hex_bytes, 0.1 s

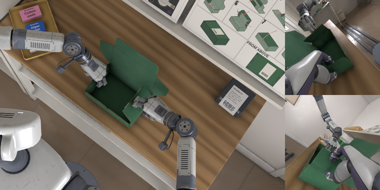R 96 1410 450, -42 84 34, -66 -54 53, 36, tips 15 21 124, 24 72 125, 7 73 126, -10 40 66, -21 39 59. L -87 1479 587, 3 100 -1, -82 3 58, 4, tips 15 -36 123, 22 -55 123, 6 -56 123, -10 -44 55, -22 -42 51. Base. Camera 2385, 7 94 34, 100 -7 0

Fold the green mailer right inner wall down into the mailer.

7FF7E087585E8037FF9E7800800800800800800800800800800800800800800800800800800800800800FFF800800800800800800800800800800800800800800800800800800
